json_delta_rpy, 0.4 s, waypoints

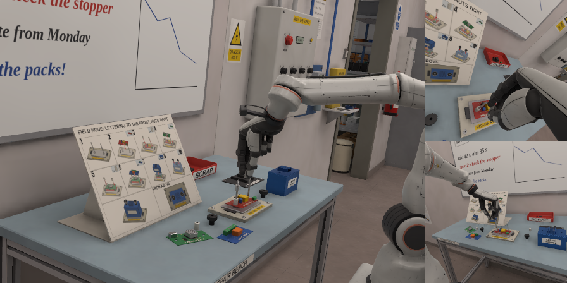R 515 103 146, 3 -3 -100, 76 -65 4, 3, tips 22 55 177, 34 78 178, 9 79 178, -14 59 84, -31 58 76. Base. Camera -67 1358 513, 48 -85 -21, -85 -51 10

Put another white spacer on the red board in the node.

{"arm": {"position": {"x": 28.6, "y": -83.1, "z": 0.0}, "rotation": {"roll": -0.6, "pitch": -0.5, "yaw": -0.3}, "grip": 0.00, "thumb": {"thumb_x": -0.2, "thumb_y": 4.8, "thumb_z": -1.1}, "index": {"index_x": -0.6, "index_y": -2.4, "index_z": -0.4}, "middle": {"middle_x": -0.1, "middle_y": -2.7, "middle_z": -1.1}, "ring": {"ring_x": 0.6, "ring_y": -0.4, "ring_z": 0.0}, "little": {"little_x": 0.6, "little_y": -0.1, "little_z": 0.1}}, "base": {"forward": -0.3, "left": 0.0, "turn_left": 0.0}}
